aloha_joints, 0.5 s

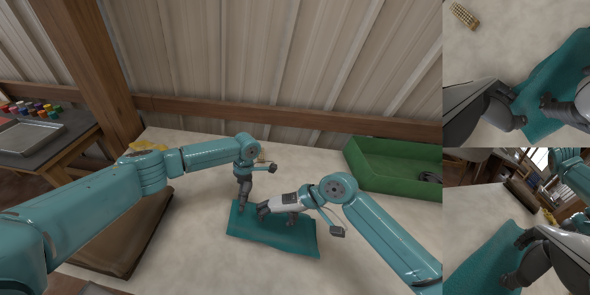R joints 45 26 -49 95 71 -76 -47, 433 -60 47, 0 0 -100, -6 100 0, 67, tips 15 6 124, 21 88 125, 4 88 125. L joints 68 11 -74 65 70 -93 56, 450 51 38, -74 -7 -67, -66 -6 75, 22, tips 15 -28 124, 21 -65 125, 4 -65 125. Torso joints 317. Base. Head 18 42. Camera 144 26 580, 71 23 -67, 31 -95 0
[1.185, 0.195, -1.294, 1.135, 1.219, -1.616, 0.974, 0.23, 0.015, -0.028, 0.124, 0.021, -0.065, 0.125, 0.004, -0.065, 0.125, 0.781, 0.448, -0.860, 1.652, 1.246, -1.324, -0.824, 0.70, 0.015, 0.006, 0.124, 0.021, 0.088, 0.125, 0.004, 0.088, 0.125, 0.317, 0.000, 0.000, 0.000, 0.314, 0.734]

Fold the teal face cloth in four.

[1.185, 0.195, -1.294, 1.135, 1.219, -1.616, 0.973, 0.23, 0.015, -0.029, 0.125, 0.021, -0.065, 0.126, 0.004, -0.065, 0.125, 0.771, 0.442, -0.866, 1.641, 1.237, -1.308, -0.835, 0.71, 0.015, 0.006, 0.124, 0.021, 0.088, 0.125, 0.004, 0.088, 0.125, 0.317, 0.000, 0.000, 0.000, 0.312, 0.734]
